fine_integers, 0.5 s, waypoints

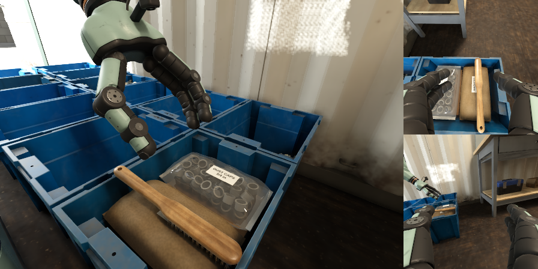R 635 -57 515, 17 98 -11, 96 -19 -19, 152, tips 0 -92 177, 15 90 178, -15 90 178. L 410 457 447, 63 3 -77, 8 -100 2, 93, tips 0 61 177, 15 -55 178, -15 -55 178. Camera 591 273 567, -52 72 -47, 80 60 4
63533,-5716,51544,-15017,-10375,-11423,15230,0,-9175,17672,1517,9012,17824,-1517,9012,17824,41023,45730,44671,-29498,-1342,-10587,9343,0,6134,17712,1517,-5459,17803,-1517,-5459,17803

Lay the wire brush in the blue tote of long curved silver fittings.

63528,-5731,51548,-15009,-10377,-11419,15230,0,-9174,17672,1517,9012,17824,-1517,9012,17824,38614,42671,41389,-30768,-984,-5758,9072,0,5659,17672,1517,-5583,17815,-1517,-5583,17815
